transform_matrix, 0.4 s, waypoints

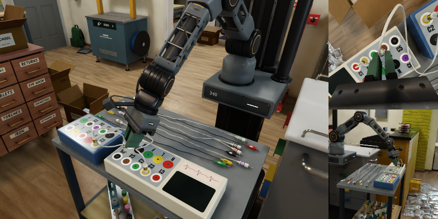R 666 -77 962, 42 -19 -89, -39 -92 1, 11. Base. Camera 1004 283 1372, -69 -50 -53, -59 81 1
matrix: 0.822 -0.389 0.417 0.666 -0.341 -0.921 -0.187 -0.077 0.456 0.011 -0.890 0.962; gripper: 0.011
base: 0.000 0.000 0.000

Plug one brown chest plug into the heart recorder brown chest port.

matrix: 0.819 -0.392 0.420 0.667 -0.345 -0.920 -0.187 -0.076 0.459 0.009 -0.888 0.940; gripper: 0.008
base: 0.000 0.000 0.001
